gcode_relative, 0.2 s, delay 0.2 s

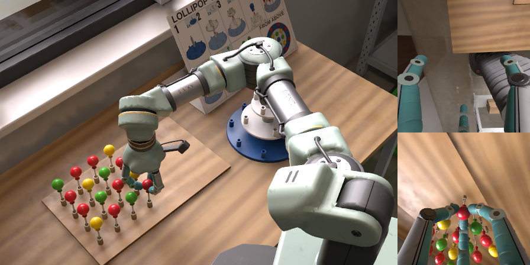R 443 -343 856, 0 0 -100, 3 100 0, 20, tips 0 -18 146, 15 9 146, -15 9 146. L 415 180 1103, 0 0 -100, 0 -100 0, 142, tips 0 82 147, 71 -41 147, -71 -41 147. Base. Camera 87 348 1887, 21 -64 -74, -95 -31 0

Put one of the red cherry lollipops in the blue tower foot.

T1 G91 G1 X-17.9 Y-19.9 Z30.7 A0.0 B0.0 C0.0 S4.9
